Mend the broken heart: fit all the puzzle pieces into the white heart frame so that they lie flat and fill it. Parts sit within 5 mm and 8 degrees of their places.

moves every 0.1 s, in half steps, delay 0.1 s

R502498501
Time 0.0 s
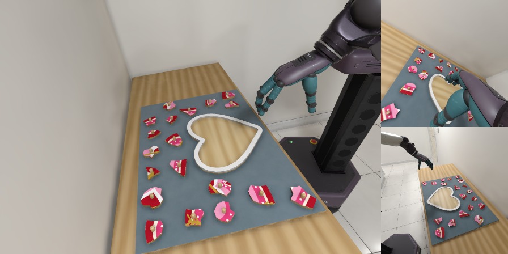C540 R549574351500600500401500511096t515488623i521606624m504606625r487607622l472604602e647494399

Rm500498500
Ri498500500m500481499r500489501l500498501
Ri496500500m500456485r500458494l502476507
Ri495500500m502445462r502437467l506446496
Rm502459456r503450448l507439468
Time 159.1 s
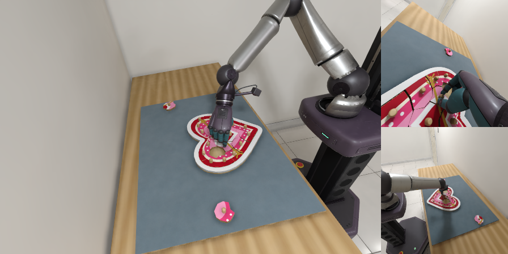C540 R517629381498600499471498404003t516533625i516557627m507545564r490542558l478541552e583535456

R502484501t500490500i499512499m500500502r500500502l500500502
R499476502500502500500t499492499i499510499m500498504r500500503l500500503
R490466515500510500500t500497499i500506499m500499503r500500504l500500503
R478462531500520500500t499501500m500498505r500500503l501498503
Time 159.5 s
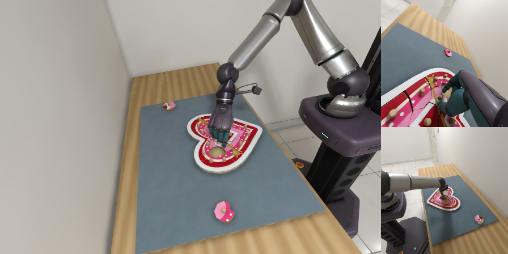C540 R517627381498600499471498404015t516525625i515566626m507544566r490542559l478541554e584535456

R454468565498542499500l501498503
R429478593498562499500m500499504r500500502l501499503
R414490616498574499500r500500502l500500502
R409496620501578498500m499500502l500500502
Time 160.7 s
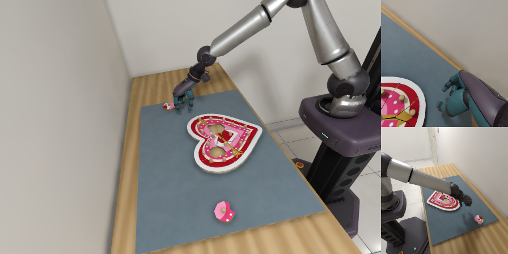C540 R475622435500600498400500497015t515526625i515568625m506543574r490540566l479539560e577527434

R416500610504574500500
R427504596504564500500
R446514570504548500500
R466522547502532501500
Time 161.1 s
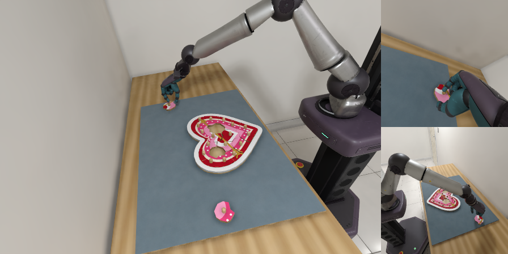C540 R461622452500600499406501535015t515526625i515568625m506543574r490540566l479539560e566533426

R482526524502518501500
R494522510
hold
R503504499
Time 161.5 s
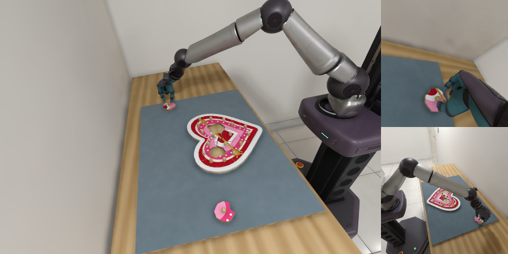C540 R456626458500600500413500549015t515526625i515568625m506543574r490540566l479539560e560539423

hold
hold
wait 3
R503514499t500507499i500496500
R503528499
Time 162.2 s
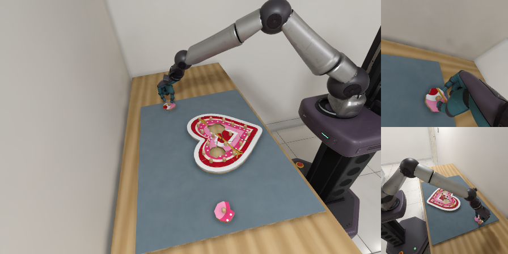C540 R457626458500600500413500549015t515526625i515568625m506543574r490540566l479539560e560539423

R503530499i500495500
R503516499t500504500i500495500
R503504499i500495500
Rt500501500i500495500
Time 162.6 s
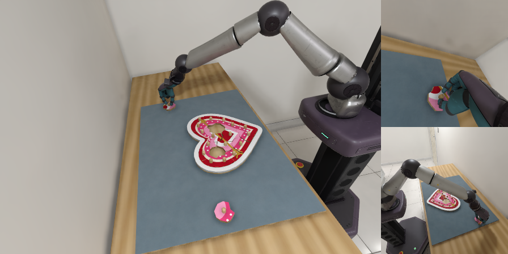C540 R457631458500600500413500549005t515533624i516562626m506543574r490540566l479539560e559540423

Rt500498500i500495500
R501498498i501494500
R503488499t500501500i500497499
R505474496500498500500t501507499i501494498m500500498r500500499l500500498
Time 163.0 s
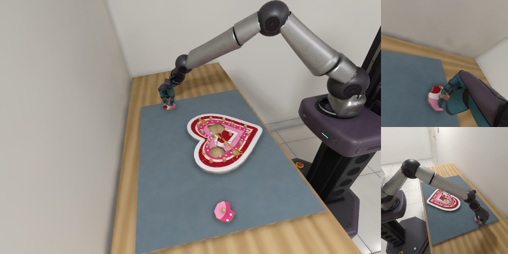C540 R457631458500600500413500549004t515532624i516558626m506543574r490540566l479539560e558540423

R516452486500490500500t501509498i501494497m500500497r500500497l501500497
R533440471502478501500t501509498i501493498m500500497
R564448441502454504500m500500497r500500497l501501497
R592468411504432505500m500500497r500500497
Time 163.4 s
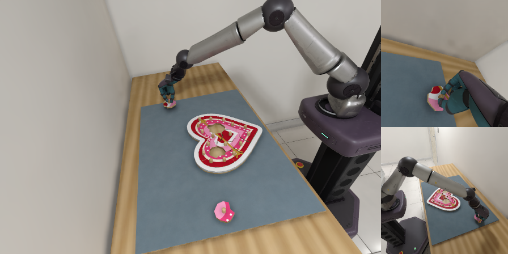C540 R459624456500600500410499544001t515534624i516557625m506544572r490540563l479539557e563536424

R611486393506418506500t500507498m500500497l500500498
R616494384506412506500m500500497r500500497l500500498
R617496383508412505500
R617496383508412505500m500500497r500501498l500501498
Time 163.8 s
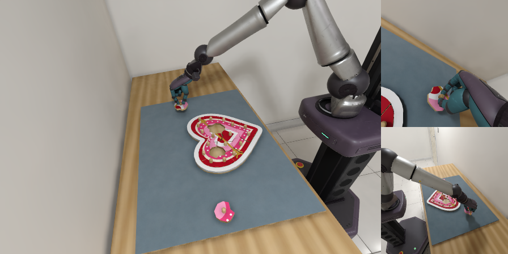C540 R479621437495600503400495495001t515534624i516557626m506544568r490540560l479540554e585523438

R617496383510412504500
R615498386510412504500
R607500395509418501500m500500498r500501499l500501499
R595502406509428501500e539522558
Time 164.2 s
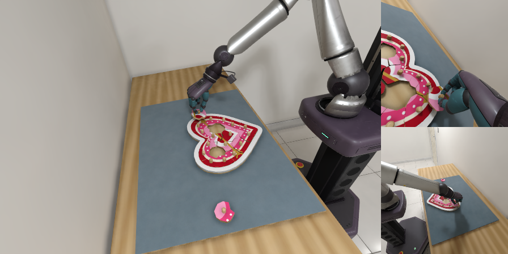C540 R499621418490599507417495445001t515534624i516557626m506544565r490541558l478541553e598523450

R571510429506446502500e520522543
R549516453504464500500
R527520477501480498500
R511518490
